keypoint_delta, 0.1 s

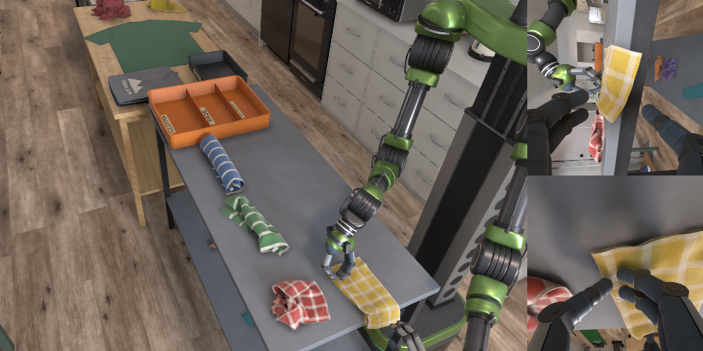R 281 1062 782, 5 95 -31, 94 6 33, 5, tips 0 -12 145, 12 10 147, -12 11 146. L 421 1082 597, -43 12 90, 5 99 -11, 60, tips 0 39 146, 12 -38 147, -12 -38 147. Base. Camera 1083, 4 65 76, 100 -5 0

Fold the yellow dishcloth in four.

R502504497496500499505500502t500500500i500505503m500500500 L496513508496495502499485497t500500500i500500500m500500500 B500500500
